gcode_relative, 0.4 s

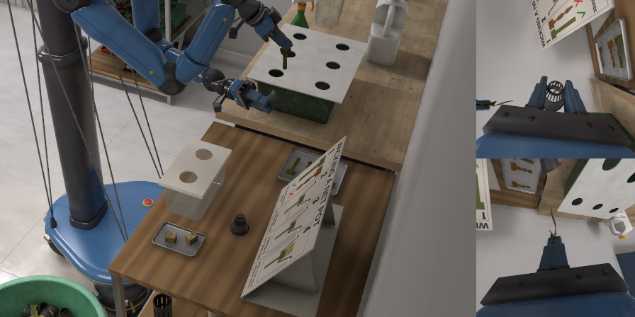R 618 -5 398, 65 31 -70, -43 90 0, 2. L 584 -18 182, 91 -41 8, 26 39 -89, 34. Base. Camera 863 -1458 1249, -18 73 -66, 95 29 6

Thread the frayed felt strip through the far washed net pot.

T1 G91 G1 X0.0 Y0.0 Z0.0 A0.0 B0.0 C0.0 S0.0
T2 G91 G1 X17.4 Y6.7 Z23.5 A16.2 B-15.6 C5.0 S32.8
